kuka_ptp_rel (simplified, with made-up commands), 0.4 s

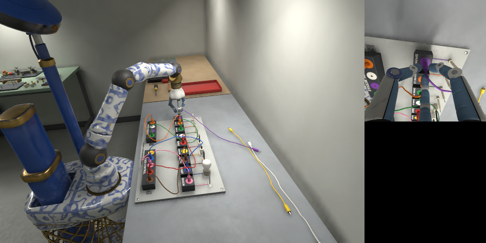R joints -44 34 0 70 0 76 67, 451 376 94, 0 0 -100, 92 -39 0, 18, tips 0 -17 147, 15 8 147, -15 8 147. Torso joints 432. Base. Camera 413 -753 702, 4 85 -52, 99 -9 -7

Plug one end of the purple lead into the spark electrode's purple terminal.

PTP_REL {A1 -0.01, A2 0.07, A3 0.00, A4 0.12, A5 0.00, A6 -0.19, A7 0.02}
GRIP(3.6)
SET_thumb({thumb_x 0.0, thumb_y 5.8, thumb_z 0.0})
SET_index({index_x -3.8, index_y -2.1, index_z 0.1})
SET_middle({middle_x 5.1, middle_y -2.0, middle_z 0.1})
